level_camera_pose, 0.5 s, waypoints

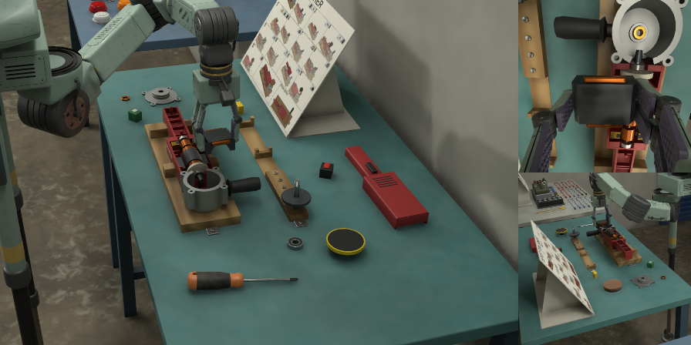R -62 842 1410, 1 100 0, -94 1 -34, 64. Base. Camera 974, 2 55 83, 100 -3 0
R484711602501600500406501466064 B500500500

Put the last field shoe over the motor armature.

R471718606500600500404500470051
